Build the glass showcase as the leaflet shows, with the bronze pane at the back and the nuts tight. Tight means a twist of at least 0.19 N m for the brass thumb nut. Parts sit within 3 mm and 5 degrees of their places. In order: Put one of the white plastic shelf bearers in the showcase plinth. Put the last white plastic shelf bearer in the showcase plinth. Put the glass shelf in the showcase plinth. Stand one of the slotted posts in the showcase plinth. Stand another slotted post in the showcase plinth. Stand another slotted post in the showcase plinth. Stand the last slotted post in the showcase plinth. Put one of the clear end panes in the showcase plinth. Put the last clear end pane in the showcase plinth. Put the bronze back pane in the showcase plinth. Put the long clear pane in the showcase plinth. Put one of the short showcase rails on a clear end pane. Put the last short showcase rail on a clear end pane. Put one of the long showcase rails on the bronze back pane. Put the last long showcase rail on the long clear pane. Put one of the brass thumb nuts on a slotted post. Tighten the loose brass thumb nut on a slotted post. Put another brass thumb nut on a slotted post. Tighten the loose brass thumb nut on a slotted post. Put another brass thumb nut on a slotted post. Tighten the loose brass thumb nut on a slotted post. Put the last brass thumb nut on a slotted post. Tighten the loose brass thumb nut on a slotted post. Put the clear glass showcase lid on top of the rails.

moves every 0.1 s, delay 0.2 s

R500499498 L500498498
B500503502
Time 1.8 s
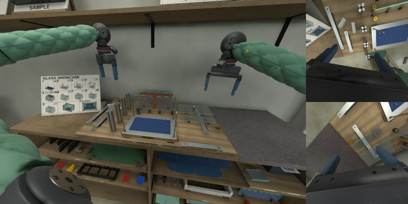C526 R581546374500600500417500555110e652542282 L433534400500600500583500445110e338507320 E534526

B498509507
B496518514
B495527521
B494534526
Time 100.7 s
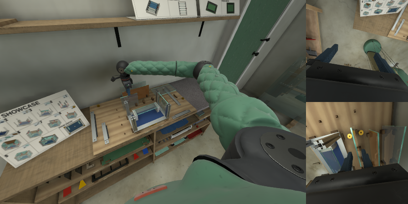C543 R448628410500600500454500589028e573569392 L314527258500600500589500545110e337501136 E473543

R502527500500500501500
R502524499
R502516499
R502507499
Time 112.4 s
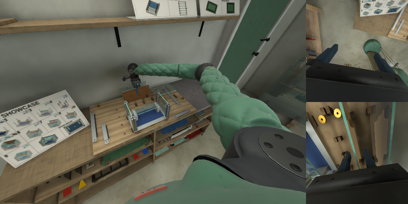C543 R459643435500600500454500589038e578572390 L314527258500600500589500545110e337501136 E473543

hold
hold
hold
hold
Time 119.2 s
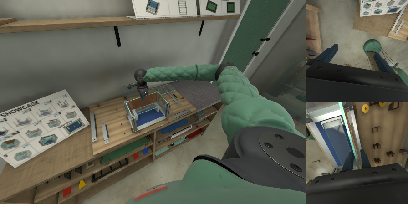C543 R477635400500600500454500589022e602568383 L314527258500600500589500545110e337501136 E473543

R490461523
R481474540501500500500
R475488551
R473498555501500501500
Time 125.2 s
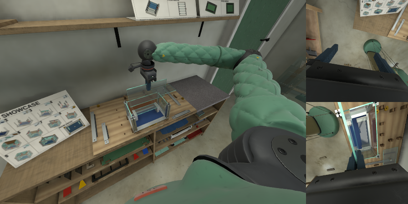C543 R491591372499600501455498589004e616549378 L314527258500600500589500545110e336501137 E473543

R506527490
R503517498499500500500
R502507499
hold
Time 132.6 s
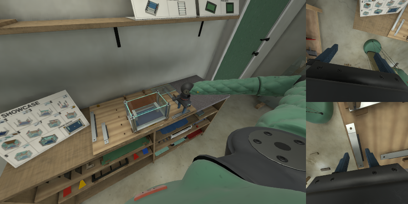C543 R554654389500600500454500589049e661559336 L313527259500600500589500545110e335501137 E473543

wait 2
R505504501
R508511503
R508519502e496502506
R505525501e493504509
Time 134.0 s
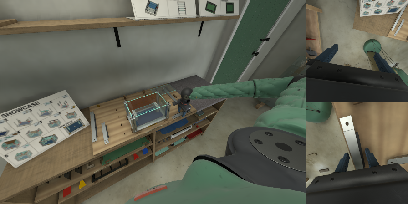C543 R557667390500600500454500589049e660560338 L313527259500600500589500545110e335501137 E473543

R500499499500500500460
R501499499500500500460
hold
hold
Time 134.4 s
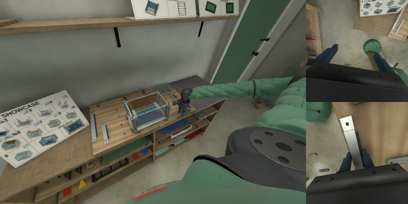C543 R556667390500600500454500589032e660560338 L313527259500600500589500545110e335501137 E473543

hold
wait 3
R500491499
R500481499
R501466500
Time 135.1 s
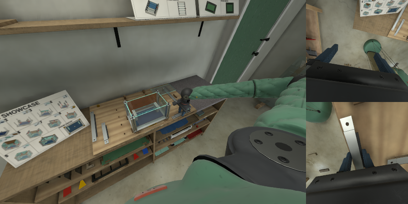C543 R557666390500600500454500589032e660560338 L313527259500600500589500545110e335501137 E473543

R501453500
R500445499
R500442498
R500441499
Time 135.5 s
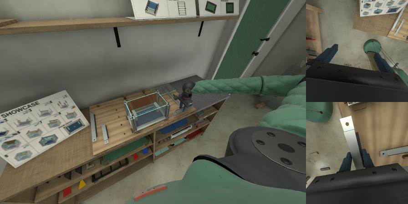C543 R556650390499600500454500589032e662557334 L313527259500600500589500545110e335501137 E473543

R497443500500498500500
R488454502500488499500
R478465503499477499500
R469480505499466500500
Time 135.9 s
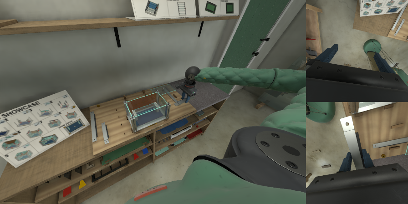C543 R555625391499600501451499587032e665553330 L313527259500600500589500545110e335501138 E473543

R463490506500458500500e475504536
R460496506500455500500e471503539
R459498506500455500500e468504539
R459498505501455501500e466505537
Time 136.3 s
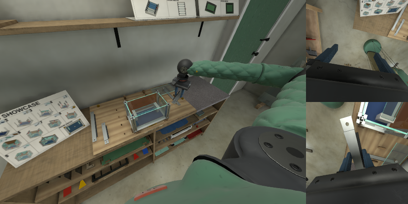C543 R541618393500600500413500549032e658555341 L313528259500600500589500545110e335501137 E473543

R460498505501456501500
R462498505500458500500
R469500505500464500500
R479505503500476500500
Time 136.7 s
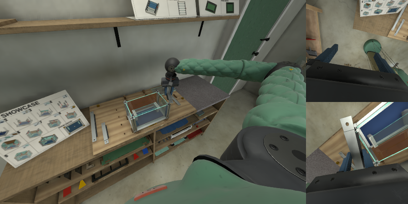C543 R523618396500600500401500483032e645556356 L314527258500600500589500545110e336501137 E473543

R492508501500490500500
R499506499
hold
hold
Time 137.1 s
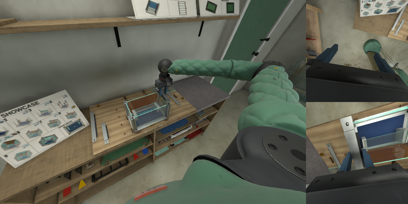C543 R515620397500600500411500455032e637558363 L314527258500600500589500545110e336501137 E473543

R501498500
hold
hold
R501499499
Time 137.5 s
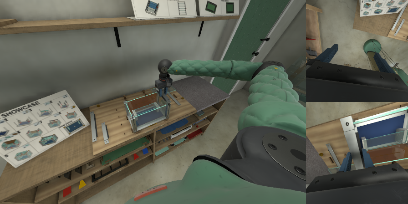C543 R515620397500600500411500455032e637558363 L314527258500600500589500545110e336501137 E473543

R501500499
R501501499
R501502499
R501501499500499501500
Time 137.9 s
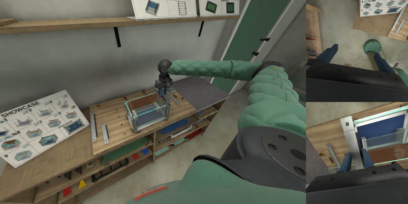C543 R515621397500600500411500455032e637558363 L314527258500600500589500545110e336501137 E473543

hold
R502499499
hold
R502499500
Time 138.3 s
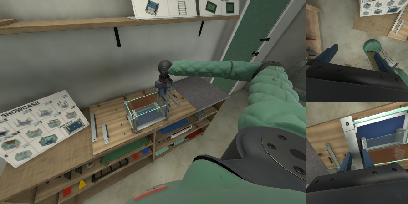C543 R515621397500600500411500454032e637559363 L314527258500600500589500545110e336501137 E473543

hold
R501501500
R500503500
R500504499
R501504499
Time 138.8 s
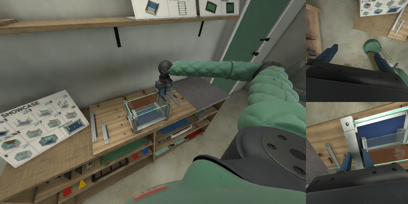C543 R515622397500600500411499454032e637559363 L314527258500600500589500545110e336501137 E473543

R501503499
R501502499
hold
R502499500
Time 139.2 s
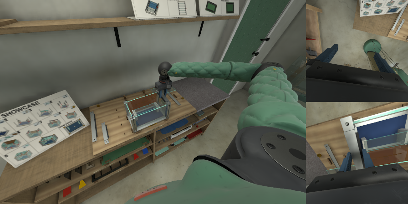C543 R515624397500600500411500454032e637560363 L314527258500600500589500545110e336501137 E473543

hold
R500500500
hold
R500500499
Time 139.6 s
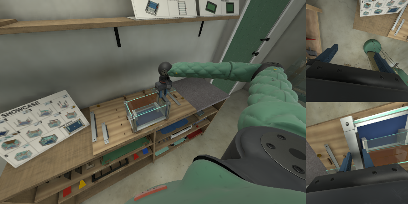C543 R515624397500600500411499454032e637560363 L314527258500600500589500545110e336501137 E473543

hold
R501500499
R501501499
R501503499
R501505499
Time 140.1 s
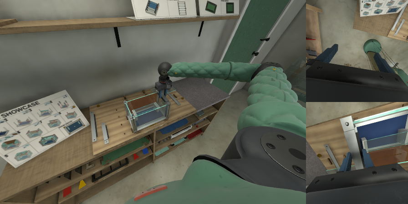C543 R515624397500600500411500454032e637560363 L313527258500600500589500545110e336501137 E473543

R501499500
hold
hold
hold
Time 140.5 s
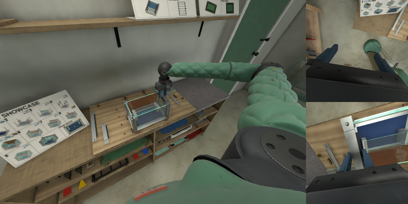C543 R515624397500600500411500454032e637560364 L313527259500600500589500545110e336501137 E473543

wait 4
R501500500
hold
R500500499
hold
R501500499
hold
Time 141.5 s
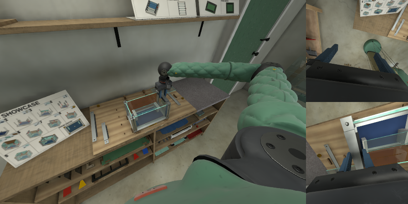C543 R515624397500600500411500454032e636560364 L313527259500600500589500545110e336501137 E473543

R502500499
hold
R502500500
R501500500
hold
R500500499
hold
R501500499
hold
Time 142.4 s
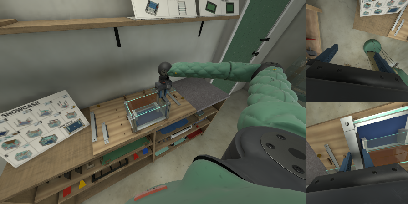C543 R515624397500600500411500454032e636560363 L314527258500600500589500545110e336501137 E473543

R502500499
hold
R501500500
hold
hold
hold
R501500499
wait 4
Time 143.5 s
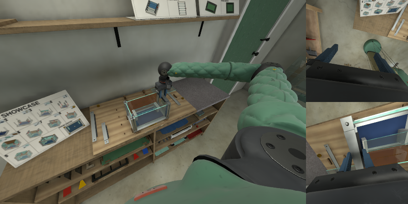C543 R515624397500600500411499454032e637560363 L314527258500600500589500545110e336501137 E473543

R502500500
R501500500
R501500499501501500500
hold
R501500498
R502499498
R502499499
R502499500500500500500
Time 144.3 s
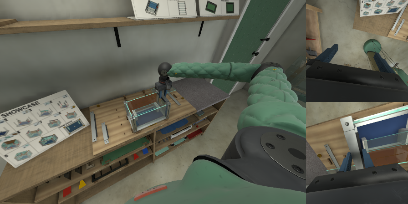C543 R515625397500600500411500455032e637560363 L314527258500600500589500545110e336501137 E473543

R501500501
hold
R500500500
R500500499
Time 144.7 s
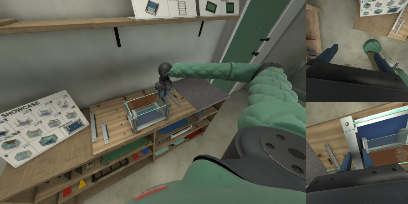C543 R515625397500600500411500455032e637560363 L314527258500600500589500545110e336501137 E473543

R500501498
R501501498
R502500499
R502500500
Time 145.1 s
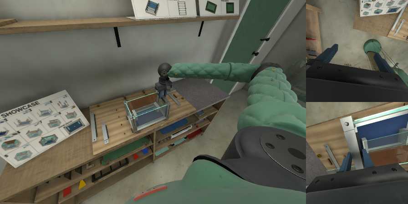C543 R515626397500600500411500454032e636560363 L314527258500600500589500545110e336501137 E473543

R502500500
R501500500
R500500500
hold
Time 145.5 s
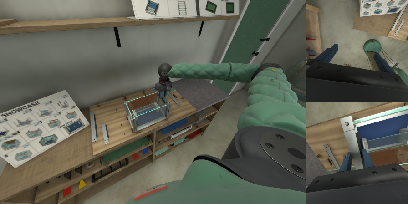C543 R515626397500600500411500455032e637561363 L314527258500600500589500545110e336501137 E473543

R501501499
hold
hold
R501499499
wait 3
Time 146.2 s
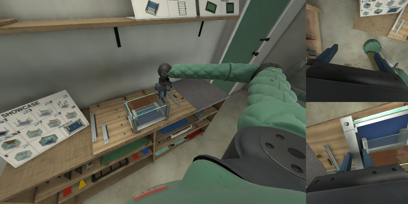C543 R515626397500600500411500454032e636561363 L314527258500600500589500545110e336501137 E473543

hold
R501499500500500500519
hold
hold
hold
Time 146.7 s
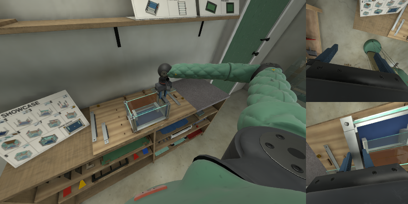C543 R515626397500600500411500454033e636561363 L314527258500600500589500545110e336501137 E473543

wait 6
R502499499
hold
R502499499
hold
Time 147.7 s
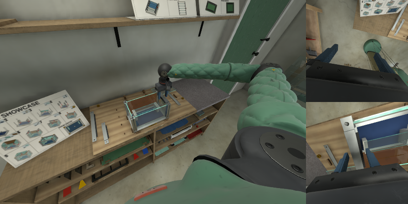C543 R515626397500600500411500455051e637561363 L314527258500600500589500545110e336501137 E473543

hold
R501493499
R498486497500500500497
R484481491
R468481483
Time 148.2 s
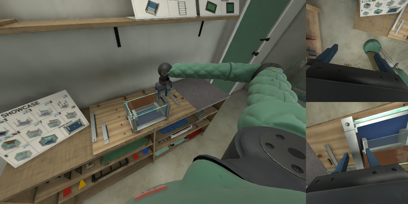C543 R515625397500600500411500455051e637560363 L314527258500600500589500545110e336501137 E473543

R455489476
R447499472e453506532
R445504471e448506532
R445504471500500501500e444507530
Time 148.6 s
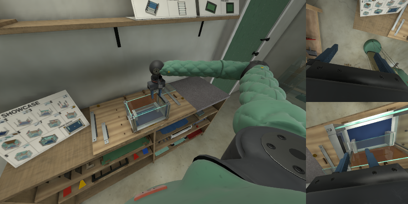C543 R499619389500600500411500455048e627561371 L313527259500600500589500545110e336501137 E473543

R445504470
R446503470
R447503471
R447504471
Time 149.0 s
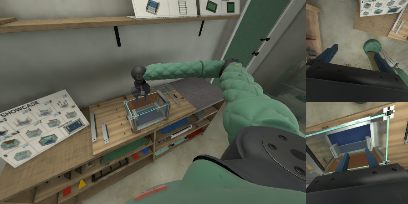C543 R475621376500600500411500455048e604563383 L314527258500600500589500545110e337501137 E473543

R445504470
R445503470e431507512
R446503470e431506508
R446504471e433507505
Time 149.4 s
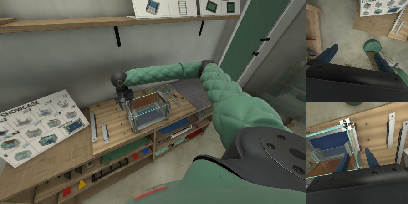C543 R451623363500600500411500455048e578567391 L314527258500600500589500545110e337501137 E473543

R448509472
R448514472
R457527477
R466541481
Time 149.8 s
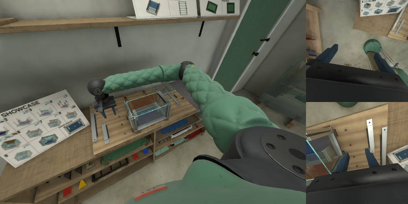C543 R427627351500600500411500455048e549571394 L315527258500600500589500545110e337501137 E473543

R480547489
R491548494
R499535499
R502522500
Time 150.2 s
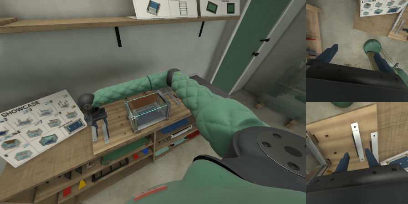C543 R414645344500600500411500455048e532581391 L315527258500600500589500545110e338500137 E473543

R502509500
hold
hold
hold
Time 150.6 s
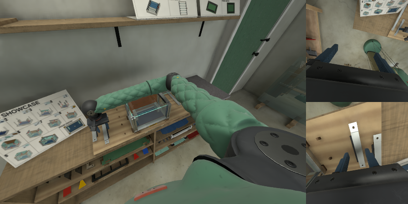C543 R413654344500600500411500455048e531587389 L315527258500600500589500545110e337500137 E473543

R501505499
R501513499
R501519499
R501522499
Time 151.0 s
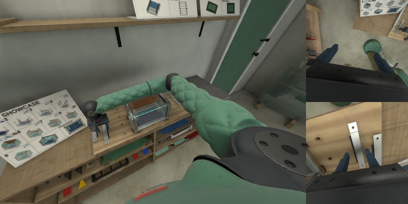C543 R413656344500600500411500455048e531587389 L315527258500600500589500545110e338500137 E473543

R501519499
R501513500
R502506500
hold
